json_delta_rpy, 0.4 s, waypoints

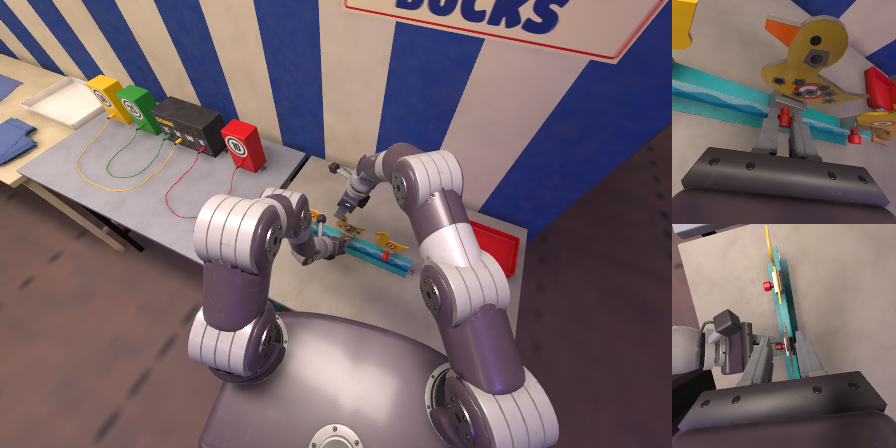R 520 130 222, 5 33 -94, 98 -20 -1, 34. L 484 110 87, 64 -38 -66, -18 -92 35, 19. Base. Camera 12 19 935, 53 14 -84, 25 -97 0

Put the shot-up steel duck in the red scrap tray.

{"right": {"position": {"x": 1.4, "y": 4.0, "z": -32.3}}, "left": {"position": {"x": -22.3, "y": 4.0, "z": 0.2}, "rotation": {"roll": 0.1, "pitch": -0.1, "yaw": 0.1}, "grip": 0.00}, "base": {"forward": 0.1, "left": -0.2, "turn_left": 0.0}}
